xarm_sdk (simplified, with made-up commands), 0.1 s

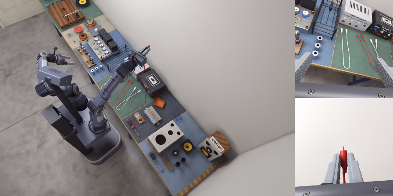R 542 -211 800, 99 17 -3, 17 -99 0, 12. L 208 360 388, 76 -24 -61, -5 -95 31, 110. Base. Camera -48 -805 1779, 33 31 -89, 74 -67 4
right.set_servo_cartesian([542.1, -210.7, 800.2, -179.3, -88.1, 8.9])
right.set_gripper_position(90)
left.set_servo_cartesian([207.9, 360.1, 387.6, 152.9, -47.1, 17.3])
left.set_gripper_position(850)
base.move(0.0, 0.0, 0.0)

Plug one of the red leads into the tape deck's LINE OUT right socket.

right.set_servo_cartesian([542.7, -212.3, 799.9, -176.3, -88.1, 6.1])
right.set_gripper_position(0)
left.set_servo_cartesian([208.5, 359.0, 387.9, 153.1, -47.2, 17.2])
base.move(0.0, 26.3, 0.9)
